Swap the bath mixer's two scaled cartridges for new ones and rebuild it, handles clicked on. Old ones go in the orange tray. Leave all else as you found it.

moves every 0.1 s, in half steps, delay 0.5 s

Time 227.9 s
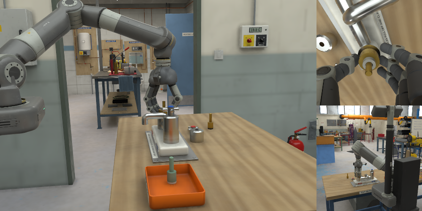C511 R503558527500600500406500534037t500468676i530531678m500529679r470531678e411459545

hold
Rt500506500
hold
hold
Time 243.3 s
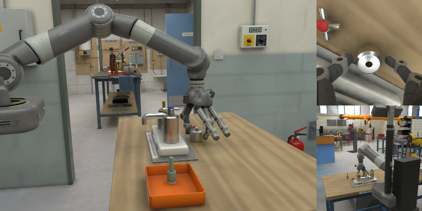C511 R535579513500600500562500422070t500452676i530624657m500546678r470624657e444470521

Rt500509497i500493506m500483495r500493506
Rt500513496m500477493
Ri500492506r500492506
Rt500516496i500492506m500476493r500492506
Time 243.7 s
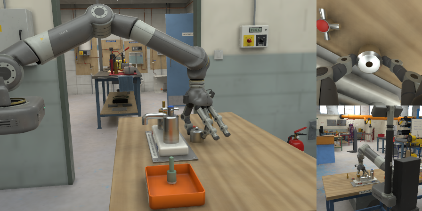C511 R535578513500600500562500422050t500463676i530624657m500536679r470624657e444470521

R500496500t500515496i500492506r500492506
R500476500500498500500i500492505r500492505
R500450500500496500500i500492505r500492505
R494424501500492500500i500492505r500492505
R487404504500486500500i500492505r500492505
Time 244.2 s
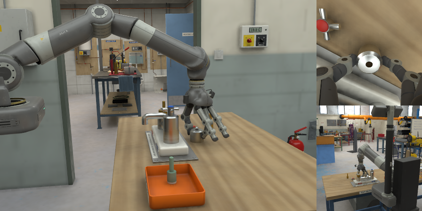C511 R535579513500600500562500422048t500463676i530617663m500534678r470618663e444470521

R478396509500478500500i500493504r500493504e464446495
R470398514500472500500
R459412518500468502500
R452426521500466502500
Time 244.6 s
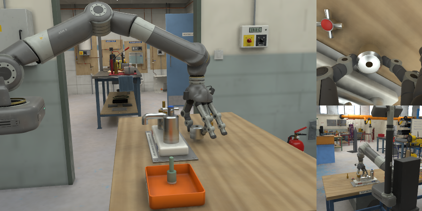C511 R535573513500600500563500422048t500463676i530607670m500534678r470607670e443468520

R448442522500464502500i500498501r500498500
R446458522500464502500
R446470524500464502500r500498501
R448480524498464502500r500498501
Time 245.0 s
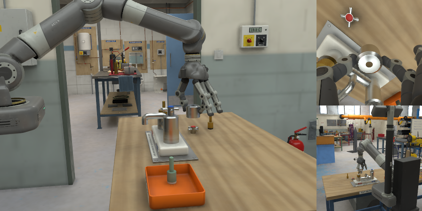C511 R530551515501600500575499433048t500463676i530599675m500534678r470599675e435455519

R450488523498464500500
R452496521500464500500
R459504518500466502500
R468510513500468502500
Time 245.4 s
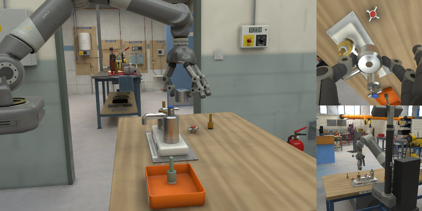C511 R519538520501600500590499456048t500463676i530598675m500534678r470597675e423443516

R483510507500480502500
hold
R500500500
hold
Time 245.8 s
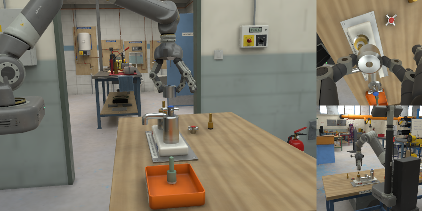C511 R508535525501600500599499483048t500463676i530597676m500534678r470595676e414436513

R498502500
R498524500
R500546500502500500500
R500552500
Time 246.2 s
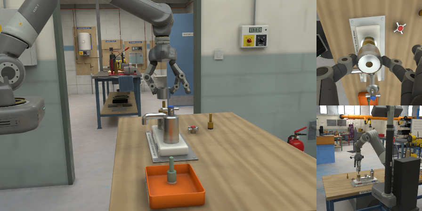C511 R503537527500600500600499499048t500463676i530597676m500534678r470595676e411434512

R500546500
R498532500500500498500e504510513
R500518500
R500514500
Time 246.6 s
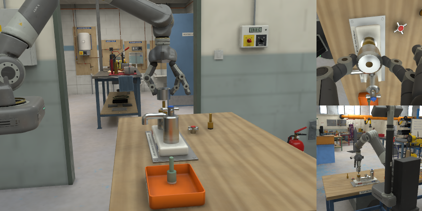C511 R503539527500600500600500498048t500463676i530597676m500534678r470595676e412434513

R500516500
R500518500
R500520500
R500518500
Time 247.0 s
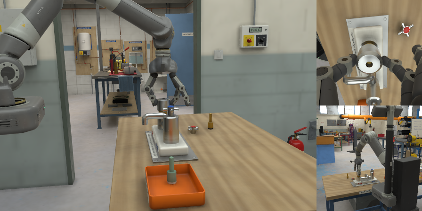C511 R503550527500600500600500498048t500463676i530597676m500534678r470595676e415437515

R500514500
R500508500
hold
hold
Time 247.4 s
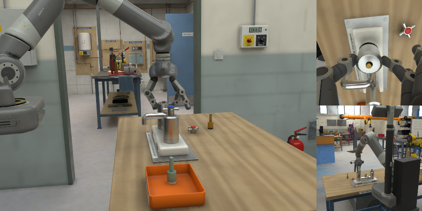C511 R503554527501600500600499499048t500463676i530597676m500534678r470595676e416438516

Rt500508498m500488497
Rt500499500m500499500
Rt500498500m500501500
R500502500t500497500m500502500
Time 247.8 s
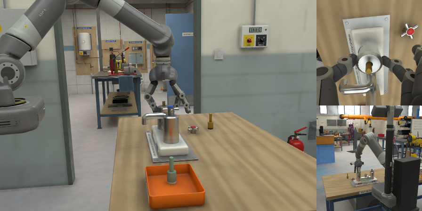C511 R503557527501600501600499499047t500464676i530597676m500534678r470595676e417439517

Rt500497500m500503500
R500494500t500493500i500508496m500507500r500508496
R500462500i500516491m500507500r500517491
R504426501i500516490m500505500r500517490
R521412507500504500500i500512492r500516489
R544424519500506502500i500506495r500514490
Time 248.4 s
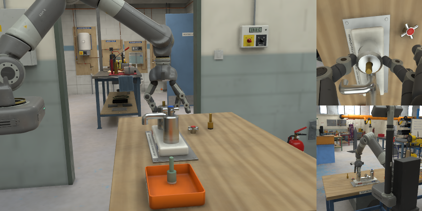C511 R503557528501600501600499499053t500461676i530597676m500537678r470595676e417440517

R570466531500508502500i500507495r500511491
R587514538500510502500r500507494
R590550536500510500500i500505496
R580570531500508500500i500505496
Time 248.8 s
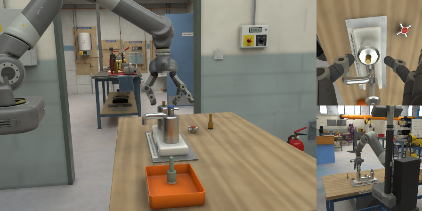C511 R504546528501600501600499498065t500455676i530612667m500543678r470611668e414437515

R565584526500506500500i500505496r500501499
R551592522502506498500i500505496e552578520
R532586513i500505495
R516570504500504498500i500504496
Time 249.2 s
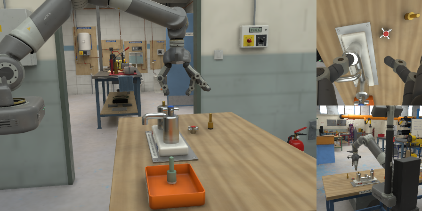C511 R520541535500600500600500491065t500455676i530616665m500543678r470623658e424445518

R506540501i500504496
Ri500503497
hold
hold
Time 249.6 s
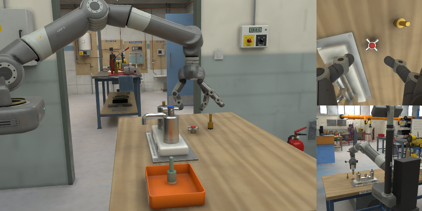C511 R533560540499600500599501486065t500455676i530621661m500543678r470624657e439464523

R502530500t500504500i500505495m500496500
R502560500t500505500m500495500
R500560500m500495500
R500542500t500505500m500495500
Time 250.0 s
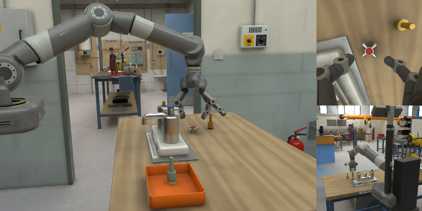C511 R534567541499600500599501485065t500455676i530620661m500543678r470624657e442469524

R498520500t500505500m500495500
R500506500i500505496m500494499r500499501
Rt500512497i500502498m500481495r500496504
Rt500504500i500505496m500494499r500500501
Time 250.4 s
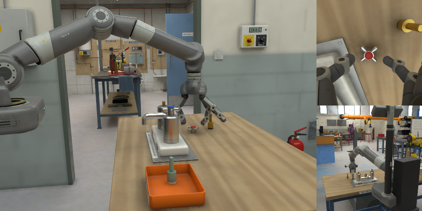C511 R535575541499600500599501485059t500458676i530619662m500540678r470624657e443472524

Ri500504496m500500501r500501499
Rt500502502m500501503
Rt500503501i500504496
Rt500504500m500496500
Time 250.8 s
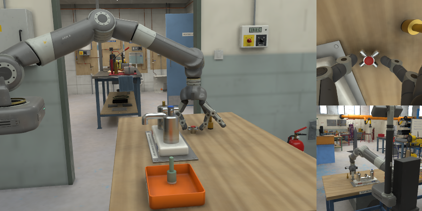C511 R535579541500600500599500485048t500462676i530620661m500534678r470624657e444475525

Rt500505500m500495500
Rt500505500m500495500
Rt500505500m500495500
Rt500505500m500495500
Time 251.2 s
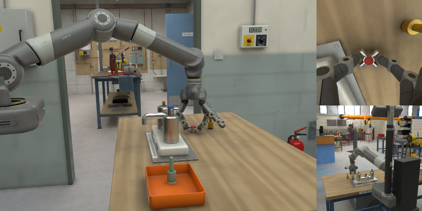C511 R535579541500600500599500485038t500467676i530620661m500528678r470621660e444474525

Rt500505500m500495500
Rt500505500m500499500
Rt500505498i500504496m500491497r500504496
Rt500517493i500501499m500473488r500502499
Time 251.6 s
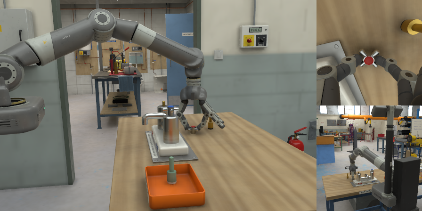C511 R535579541500600500599500485027t500472676i530620661m500523678r470620661e444474525

Rt500528487i500497502m500457476r500498502
Rt500530485i500494504m500454472r500494504
Rt500531485i500494504m500454472r500492506
Ri500497502r500492506
Ri500499500r500492505
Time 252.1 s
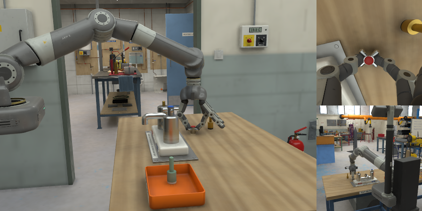C511 R535579541500600500599500485021t500476676i530620661m500520678r470619662e444474525

Rr500492505
R500496500
R500476500i500504497r500493504
R496452497500502498500
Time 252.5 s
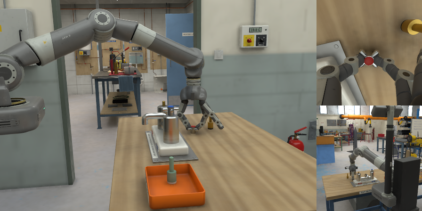C511 R535579541500600500599500485017t500478675i530609669m500518678r470614665e444474525

R485424492500510498500
R472406488500516500500m500454471r500496502
R458402483500520502500
R449408478500522502500
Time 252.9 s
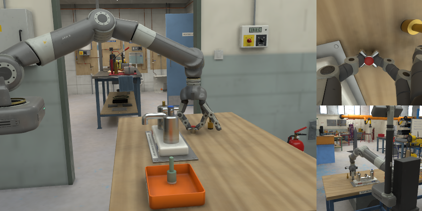C511 R535579541500600500599500485017t500478675i530603673m500518678r470606671e444474525

R439412474500524502500e436430496
R434416472500526502500r500498501
R428422471500528502500
R426430468500530502500
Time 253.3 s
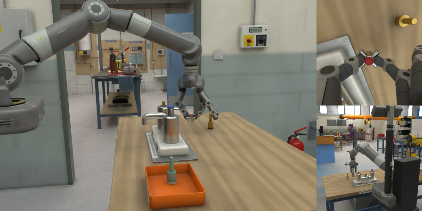C511 R532564539501600500598499478017t500478675i530602674m500518678r470600674e438464524

R434448470497532504500
R447468478497528504500
R471486490499516504500
R490496497500506502500
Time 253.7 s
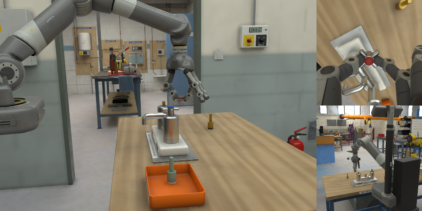C511 R519544534501600501592499461017t500478675i530602674m500518678r470598675e424448522

hold
hold
R500518500496500497500
R500536502495500495500
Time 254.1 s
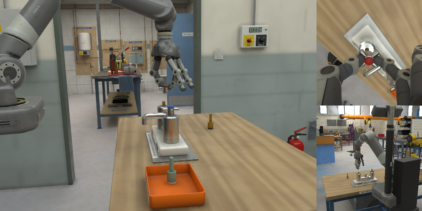C511 R505532528501600501581500441017t500478675i530602674m500518678r470597676e410436518

R499538504
R500528502498500498500
R500520498
R500514500
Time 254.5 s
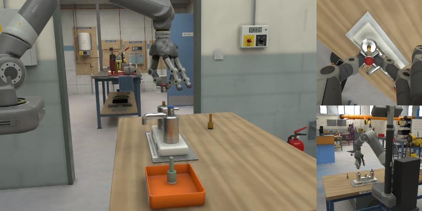C511 R503532527500600501579500439017t500478675i530602674m500518678r470597676e409435517

R500512500
R498512500
R500514500
R500516500
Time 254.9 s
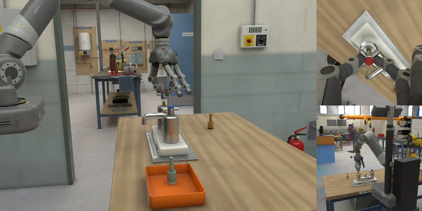C511 R503539528503600498579497439017t500478675i530602674m500518678r470597676e409437520

R500510500
hold
hold
R500506500
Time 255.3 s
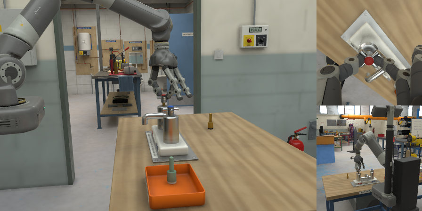C511 R503542528503600498579496439017t500478675i530602674m500518678r470597676e410438521

R500514500
R500520500
R500526500
R502532500
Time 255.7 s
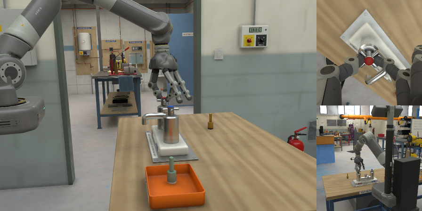C511 R503545528503600498579496439017t500478675i530602674m500518678r470597676e410438521

R502536500
R502534500
Rm500454473
hold
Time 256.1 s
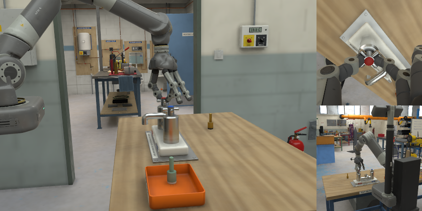C511 R503545528503600498579496439016t500479675i530602674m500518677r470597676e411438521

hold
R502520500
R502508500
R502502500
R502496500
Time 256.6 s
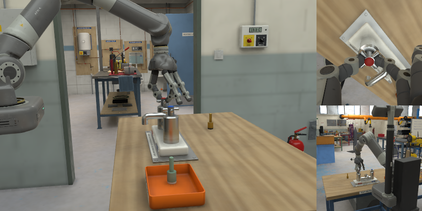C511 R503546528504600498579496439016t500479674i530602674m500518676r470597676e411438521

R502496500
R502496500
hold
hold
R502498500t500516494i500503498m500475489
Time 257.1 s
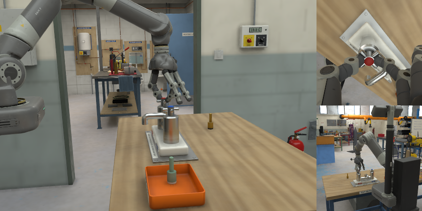C511 R503546528503600498579496439017t500479674i530602674m500518677r470597676e410438521

R502500500500498500500t500500499i500501500m500499500
Rt500499500m500501500
Rt500498500m500502500
Rt500497500m500503500
Rt500492500i500507496m500509500r500508496
Rt500490500i500513491m500511500r500516491
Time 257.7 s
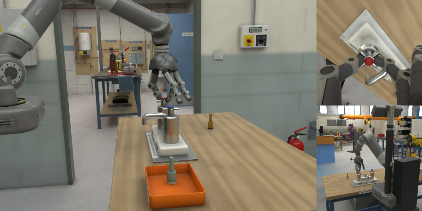C511 R503546527503600498579496439017t500478675i530601675m500518677r470597676e410438521

R500496498i500511492m500508500r500521487
R500472486t500497501i500510493r500517488e493492495
R503450470t500500501i500511491m500500501r500512490
R507458440502500500500i500510492r500507493
R512480409502502502500t500501500i500507494r500505496
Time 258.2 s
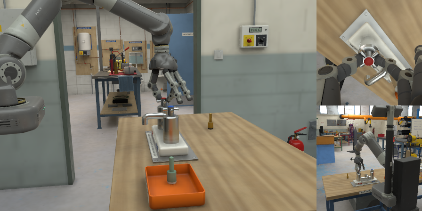C511 R503545528503600498579496439027t500473675i530603673m500523677r470598675e411438521

R514492395
R514494397502500502500i500501499
R511494399
R511496399502500502500i500502498
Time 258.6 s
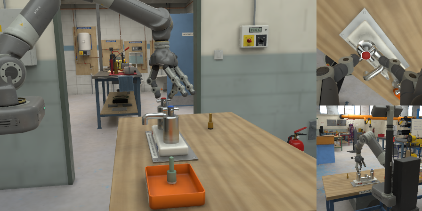C511 R504540525503600498579496439041t500466676i530617663m500531678r470619662e409436519

R509498412
R508500434500500502500
R505500464i500503497e513508496
hold
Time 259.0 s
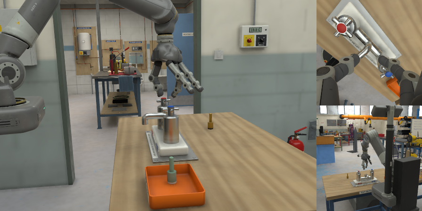C511 R507536503502600499579498439040t500467676i530623659m500530678r470625657e413434510

Rr500500499
hold
R500504500r500501499
R498530500
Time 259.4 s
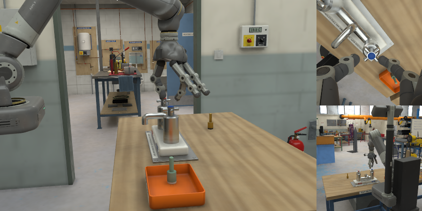C511 R509536484500600501579500439040t500467676i530622659m500530678r470624657e418434503

R498556502
R500558502
R500544500
R498522498
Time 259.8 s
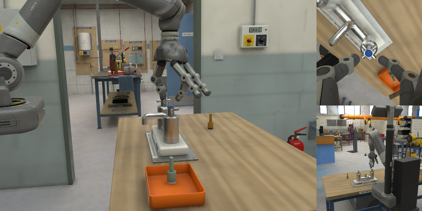C511 R509536483500600500579500439040t500467676i530622659m500530678r470623658e418434504

R498506500
hold
hold
Rt500504500i500502498m500495500
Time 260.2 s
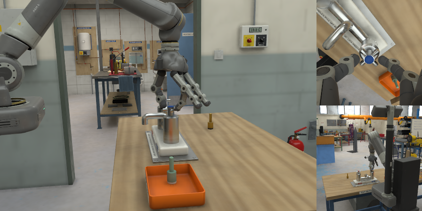C511 R509545483500600500579500439040t500467676i530622659m500530678r470625656e421437505

Rt500505500m500494500
Rm500494500
Rt500505500i500503497m500494500
Rt500505500m500494500
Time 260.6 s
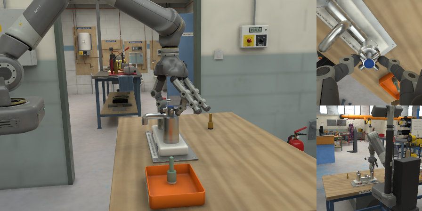C511 R509548483500600500579500439040t500467676i530622659m500530678r470625657e422438506

Rt500505500m500494500
Rt500505500m500494499
Rt500501500m500498499
Rt500511496i500502498m500481492r500496503
Rt500523490i500499501m500464481r500493506
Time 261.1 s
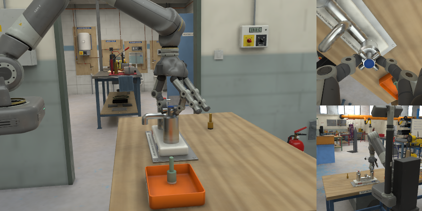C511 R509548483500600500579500439028t500472676i530621660m500524678r470625657e422438506

Rt500531484i500495504m500453471r500493506
Rt500530485i500493505r500492506
Ri500492506r500492506
Ri500492506r500492506
Ri500492505r500492505
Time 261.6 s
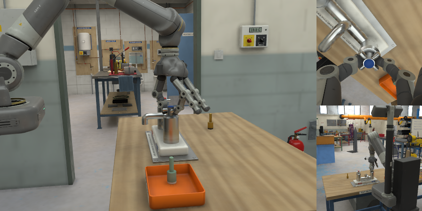C511 R509548483500600500579500439019t500477676i530620661m500519678r470623658e422438506

Ri500495503r500492505
Rr500492505
Ri500496502r500492505
Ri500495503r500492504
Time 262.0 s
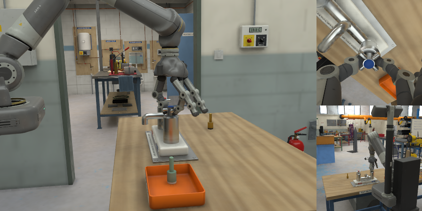C511 R509549483500600500579500439016t500478675i530612667m500518677r470614666e422438506

R500494500
R500490500i500496502r500496502
R500486500i500498501r500497501
R500490500
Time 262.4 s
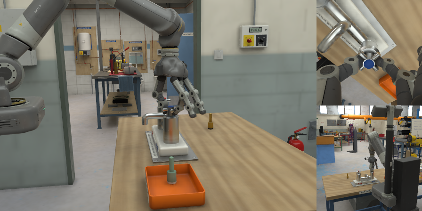C511 R509549483500600500579500439016t500478675i530606671m500518677r470604672e422438506

R500492500i500498501r500498501
R498490500
R498484500
R500478500
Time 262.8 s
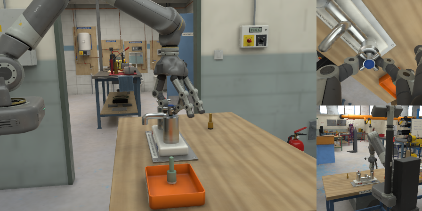C511 R509547483500600500579500439016t500479674i530600674m500518677r470597675e422437506

R500466500
R500458500
R500472500
hold
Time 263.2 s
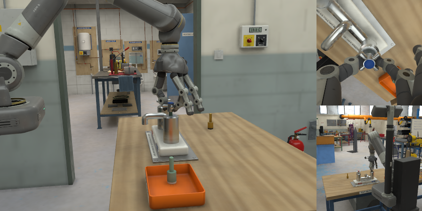C511 R509545483500600500579500439016t500479674i530599675m500518677r470595676e421437505

hold
hold
R534506505498514498500
R569516513496526497500
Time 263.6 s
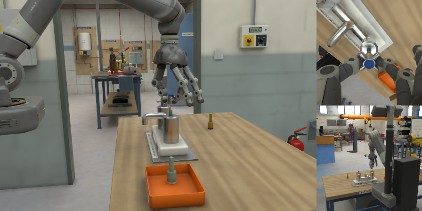C511 R509538483500600500579500439016t500479674i530598675m500518677r470595676e419435504

R585540515496526497500
R583560513498524498500e573574527
R571572511499522496500
R563584510499520496500
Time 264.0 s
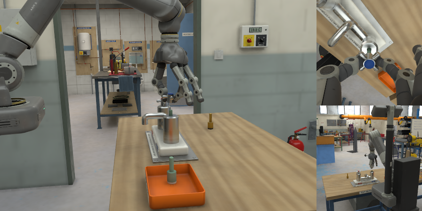C511 R510538483500600500578500438016t500479674i530598675m500518677r470595676e418434504

R551594510499516496500
R538598506499514496500
R522592503499510496500
R510580502498506498500
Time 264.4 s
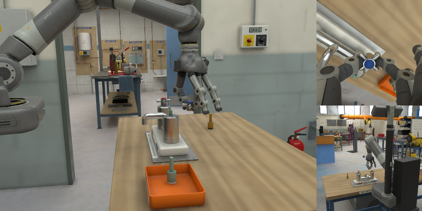C511 R528548486501600497564497423016t500479674i530598675m500518677r470595676e433448510

R502560500
R500542500
R500526498
R498518498
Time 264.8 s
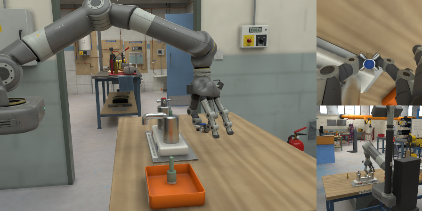C511 R538569488502600496554496416016t500479674i530598675m500518677r470595676e445464512

R500508500500500498500
hold
R500504500
hold
